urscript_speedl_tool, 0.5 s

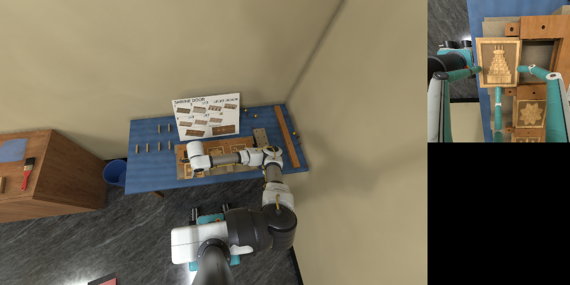R -90 1082 337, -1 100 0, 41 0 91, 74, tips 0 -52 199, 46 28 199, -21 11 198. Base. Camera 1155, 0 90 43, 100 0 0

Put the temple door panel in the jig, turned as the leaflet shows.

speedl(in_tool([0.024, 0.038, -0.004, -0.07, -0.14, 0.00]), a=5)
rq_move(169)
set_thumb([0.000, 0.000, 0.000])
set_index([0.000, 0.000, 0.000])
set_middle([0.000, 0.000, 0.000])
set_base([0.000, 0.000, 0.000])
